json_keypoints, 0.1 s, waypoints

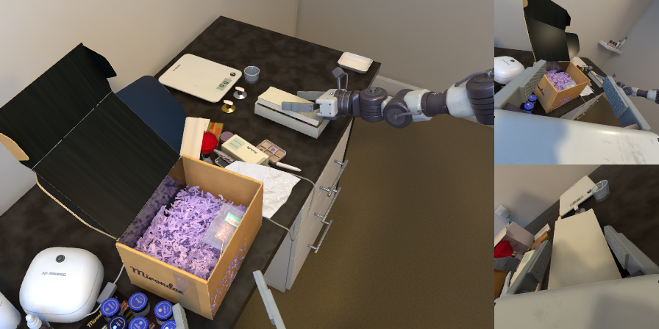R 653 -546 57, 95 5 -29, -5 -95 -32, 95. L 460 162 326, 72 -69 -7, -66 -72 21, 104. Camera 308 371 890, 31 -58 -75, -88 -48 0
{"right": {"points": [538.6, -551.7, 92.2, 656.0, -491.6, 75.1, 650.3, -600.2, 39.0]}, "left": {"points": [373.4, 245.2, 334.4, 418.8, 118.0, 339.0, 501.1, 206.9, 312.6]}}

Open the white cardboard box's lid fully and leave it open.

{"right": {"points": [536.7, -556.4, 88.2, 654.7, -490.7, 85.5, 650.3, -602.1, 31.3]}, "left": {"points": [374.0, 244.1, 334.4, 419.3, 117.0, 339.0, 501.7, 205.9, 312.7]}}
